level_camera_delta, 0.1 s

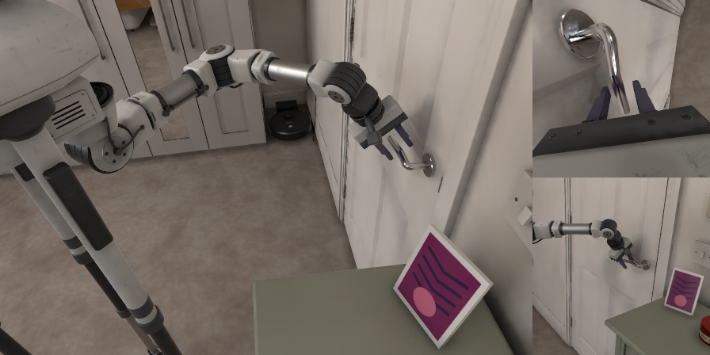R 245 555 695, 57 82 5, -81 57 -13, 40. Camera 1523, -7 66 75, 99 10 0

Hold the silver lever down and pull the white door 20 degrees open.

R500500500500500500462
